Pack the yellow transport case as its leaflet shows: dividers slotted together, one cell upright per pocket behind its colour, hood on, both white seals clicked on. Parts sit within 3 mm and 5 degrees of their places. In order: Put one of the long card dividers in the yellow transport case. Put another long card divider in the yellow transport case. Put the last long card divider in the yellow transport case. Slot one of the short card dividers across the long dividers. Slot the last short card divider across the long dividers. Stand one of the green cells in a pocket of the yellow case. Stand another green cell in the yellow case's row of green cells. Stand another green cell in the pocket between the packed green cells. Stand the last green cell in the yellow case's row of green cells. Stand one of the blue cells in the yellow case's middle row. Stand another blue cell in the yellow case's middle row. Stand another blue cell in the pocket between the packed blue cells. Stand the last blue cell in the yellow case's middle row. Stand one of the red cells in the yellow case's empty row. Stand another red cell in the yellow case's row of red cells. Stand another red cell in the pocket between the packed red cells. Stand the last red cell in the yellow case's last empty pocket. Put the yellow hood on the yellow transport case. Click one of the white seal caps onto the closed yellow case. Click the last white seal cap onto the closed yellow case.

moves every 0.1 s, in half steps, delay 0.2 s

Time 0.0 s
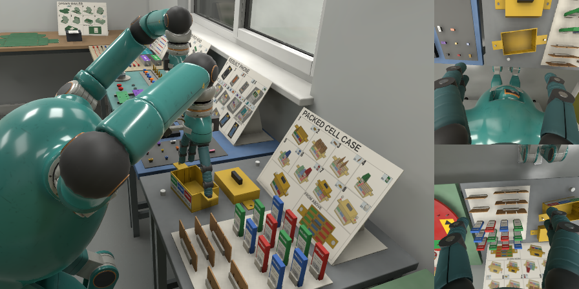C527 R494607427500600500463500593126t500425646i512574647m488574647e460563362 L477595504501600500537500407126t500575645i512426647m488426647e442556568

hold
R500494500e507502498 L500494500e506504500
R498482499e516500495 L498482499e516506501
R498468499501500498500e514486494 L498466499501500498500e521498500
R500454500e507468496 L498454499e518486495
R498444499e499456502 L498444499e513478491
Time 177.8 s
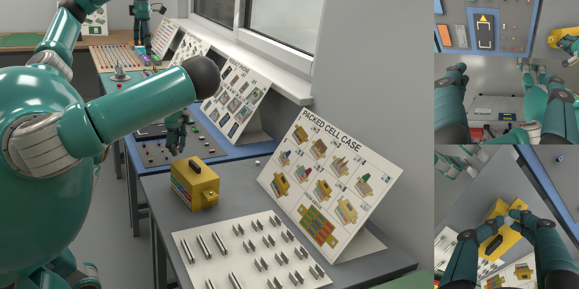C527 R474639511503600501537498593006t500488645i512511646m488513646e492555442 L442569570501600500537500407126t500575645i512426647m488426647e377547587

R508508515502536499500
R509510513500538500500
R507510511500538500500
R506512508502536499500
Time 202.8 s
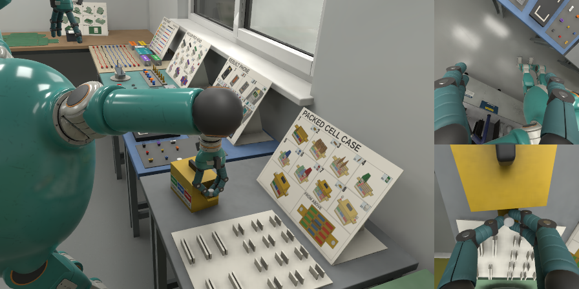C527 R501651473503600501586497551004t500489643i512511645m488510645e503560405 L367569595501600501579500438126t500575645i512426647m488426647e303546578

hold
R502504501
R500498500
R499494502
R499490502
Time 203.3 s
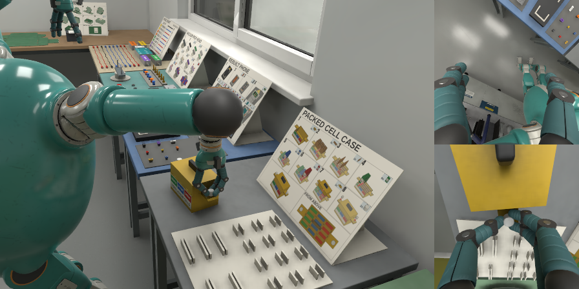C527 R502651473502600501586497551005t500489644i512511645m488510645e503560405 L367569595501600501579500438126t500575645i512426647m488426647e303546578

R499490502
R500494500
Rt500520490i500483492m500483492
hold
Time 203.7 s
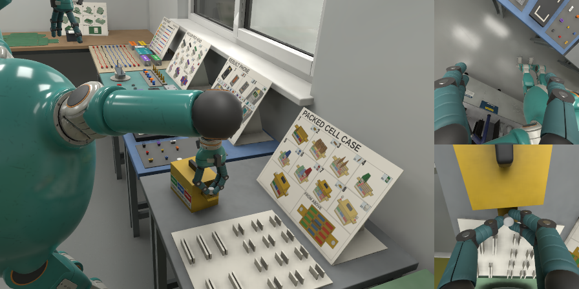C527 R502649473502600501586497551005t500489644i512511645m488510645e503560404 L367569595501600501579500438126t500575645i512426647m488426647e303546578

hold
R500490500
R498480499
R498476499
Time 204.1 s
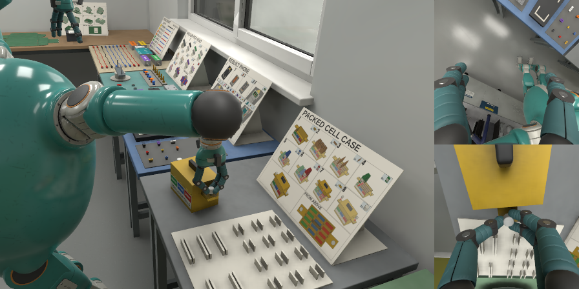C527 R502649473502600501586497551005t500489644i512511645m488510645e502560404 L367569595501600501579500438126t500575645i512426647m488426647e303546578

R500478500
R500494500
R500510500
R500516500
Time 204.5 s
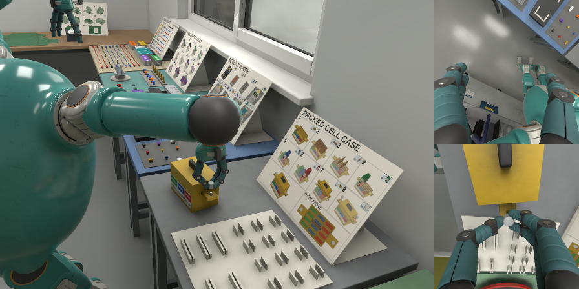C527 R501645473503600502586497551005t500489644i512511645m488510645e501562401 L367569595501600501579500438126t500575645i512426647m488426647e303546578

R502516501
R502514501
R500512500
R500508500
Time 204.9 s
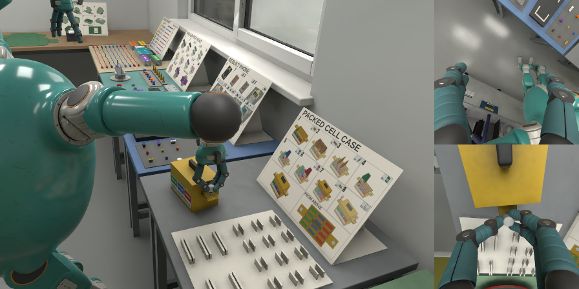C527 R502648473502600501586497551005t500489644i512511645m488510645e502561403 L367569595501600501579500438126t500575645i512426647m488426647e303546578

hold
Rt500519491m500484493
hold
hold
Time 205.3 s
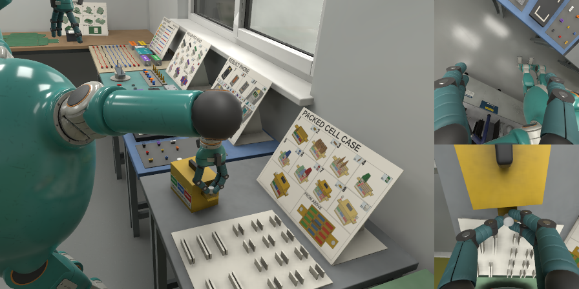C527 R502649473502600501586497551005t500489644i512511645m488510645e502560404 L367569595501600501579500438126t500575645i512426647m488426647e303546578

R500502500
R500506500
R500508500
R500510500t500518491i500484493m500485493
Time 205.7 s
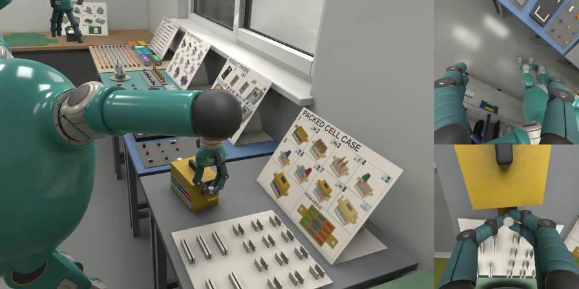C527 R502649473502600501586497551005t500489644i512511645m488510645e503560404 L367569595501600501579500438126t500575645i512426647m488426647e303546578

R500510500
R500510500
hold
R500508500
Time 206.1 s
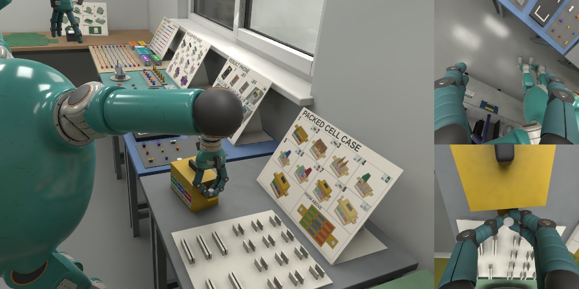C527 R502651473502600501586497551005t500489644i512511645m488510645e503560405 L367569595501600501579500438126t500575645i512426647m488426647e303546578

hold
hold
R500504500
R500500500
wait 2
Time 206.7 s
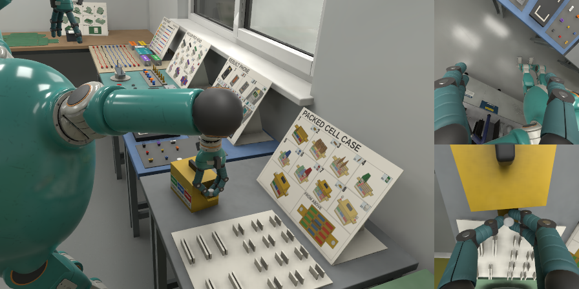C527 R502651473502600501586497551005t500489644i512511645m488510645e503560405 L367569595501600501579500438126t500575645i512426647m488426647e303546578

R500500500t500514494i500488495m500488495
R500498500t500505498i500496498m500496498
Rt500499500i500501500m500501500
R499498502t500498500i500502500m500502500
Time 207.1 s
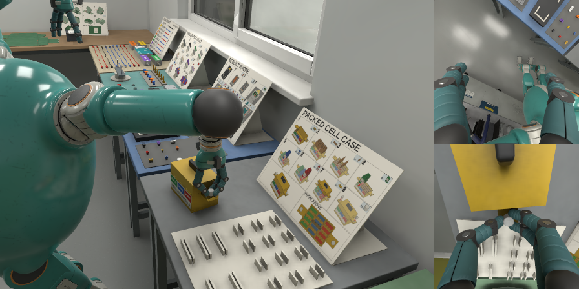C527 R502651473502600501586497551005t500488644i512511645m488510645e503560404 L367569595501600501579500438126t500575645i512426647m488426647e303546578

R499496502t500497500i500503500m500503500
Rt500497500i500504500m500504500
R500498500t500493500i500507500m500507500
Rm500507501
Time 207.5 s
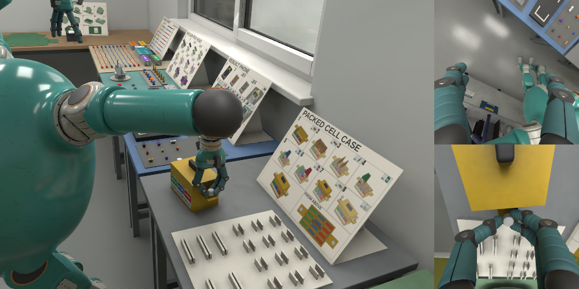C527 R502650473502600501586497551012t500485645i512514646m488514646e503560404 L367569595501600501579500438126t500575645i512426647m488426647e303546578

Rt500495501i500504501m500505501
Ri500502501
hold
hold
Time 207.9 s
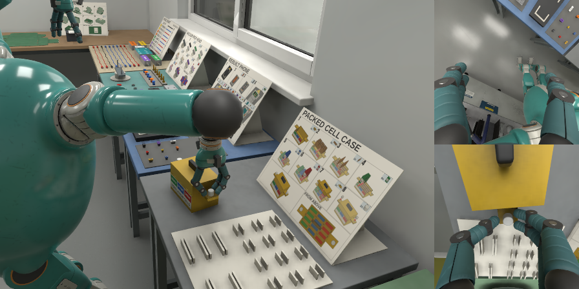C527 R502650473502600501586497551026t500478646i512521647m488520646e503560404 L367569595501600501579500438126t500575645i512426647m488426647e303546578

hold
R500498500
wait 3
Rt500509500i500495500m500492500
Rt500510500m500490500
Rt500506500i500495500m500495500
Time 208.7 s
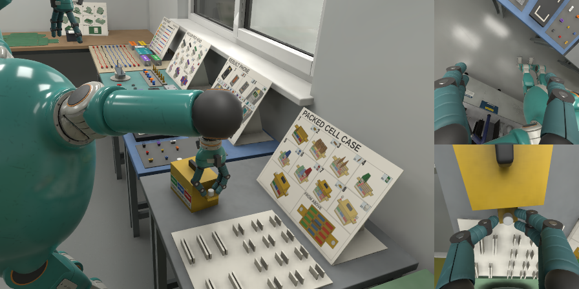C527 R502650473502600501586497551025t500478646i512521647m488520646e503560404 L367569595501600501579500438126t500575645i512426647m488426647e303546578

Rt500504500i500495500m500495500
Rt500500499i500495500m500500499
Rt500506498i500497499m500496499
Rt500513494i500492496m500490496
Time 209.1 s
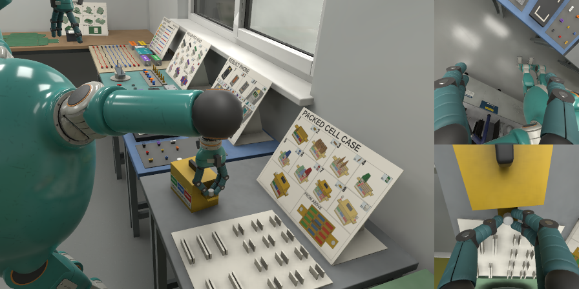C527 R502650473502600501586497551011t500486646i512514647m488514647e503560404 L367569595501600501579500438126t500575645i512426647m488426647e303546578

Rt500516493i500491495m500488495
Rt500515493i500490496m500487495
Rt500514494i500492497
hold
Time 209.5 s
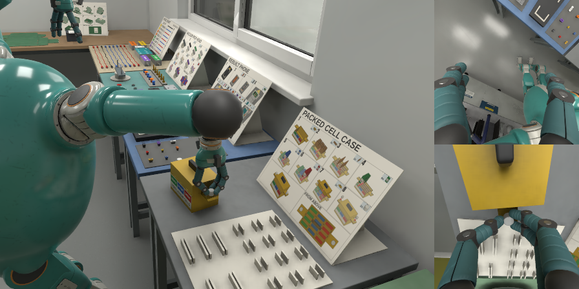C527 R502650473502600501586497551007t500488645i512512645m488513646e503560404 L367569595501600501579500438126t500575645i512426647m488426647e303546578

Rt500513494
Rm500488495
R500502500
R500506500
R500508500
R502510501
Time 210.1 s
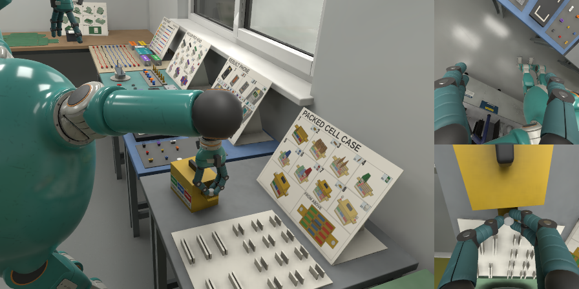C527 R502650473502600501586497551007t500488645i512512645m488513646e503560404 L367569595501600501579500438126t500575645i512426647m488426647e303546578

R502512501t500516492i500490496m500486494
Rt500518491i500489495m500484493
R502510499t500519490i500488495m500483493
R502508501t500520490i500488495m500482492
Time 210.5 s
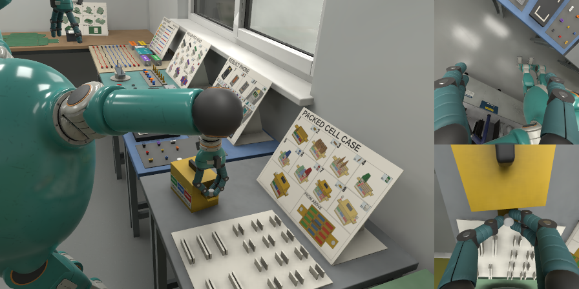C527 R501651473503600501586497551006t500489644i512511645m488512646e503560405 L367569595501600501579500438126t500575645i512426647m488426647e303546578

R502506501t500520490i500487495m500481492
R502500501
R502496501
R502492501
R502490501
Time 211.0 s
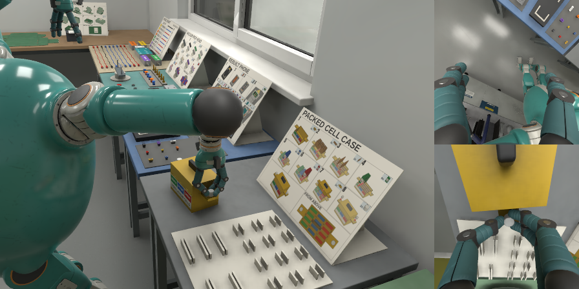C527 R501651473502600501586497550005t500489644i512510645m488513646e503560404 L367569595501600501579500438126t500575645i512426647m488426647e303546578

Rt500519490i500488495m500482492
R502492501i500489495m500483492
Rt500518491i500490495m500484493
Rt500517492i500491496
Rt500516492m500485493
hold
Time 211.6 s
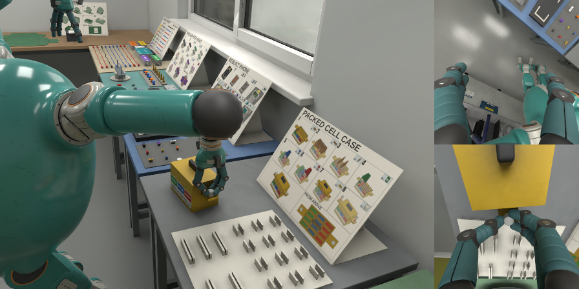C527 R502650473502600501586498551007t500488645i512511646m488513646e503560404 L367569596501600501579500438126t500575645i512426647m488426647e303546578

Rt500508496i500496498m500492497
R500498500t500501500i500499500m500499500
Rt500499500i500501500m500501500
R500498500t500498500i500503500m500503500
R500496500t500497499i500504499m500504499
R500492500t500492500i500508500m500508500
R500486500t500483500i500517500m500516500
R500480500t500478500i500522500m500521500
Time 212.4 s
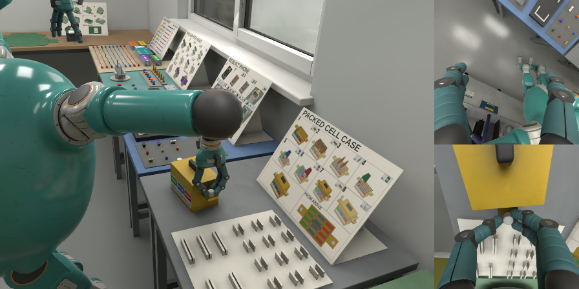C527 R502650473502600501586497551014t500485645i512515646m488516646e503560404 L367569595501600501579500438126t500575645i512426647m488426647e303546578

R500474500t500483500i500517500m500516500
R498468499
R499452498e488502484
R501428498e486498483
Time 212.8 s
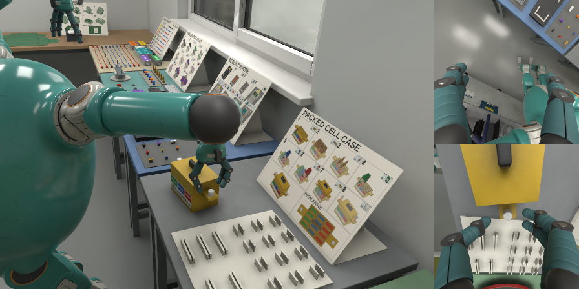C527 R502644473503600501586497550057t500462645i512536646m488537647e501562401 L367569595501600501579500438126t500575645i512426647m488426647e303546578

R501414498t500499500e488500484
R501412496e491506487
R501420496
R501444496
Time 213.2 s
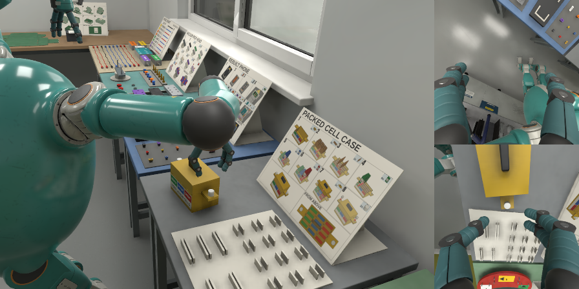C527 R502629472503600501586497550059t500461645i512537646m488538647e499562398 L367569595501600501579500438126t500575645i512426647m488426647e302546578

R501468496
hold
hold
hold
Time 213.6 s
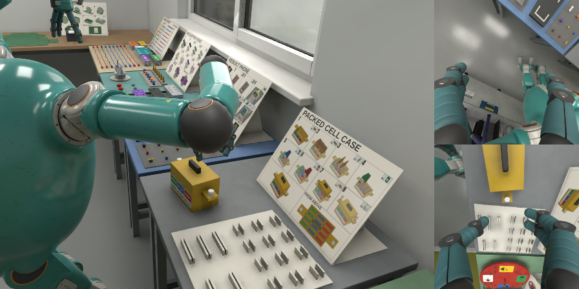C527 R502618471503600501586497550059t500461645i512537646m488538647e498563396 L367569595501600501579500438126t500575645i512426647m488426647e302546578

hold
hold
hold
hold
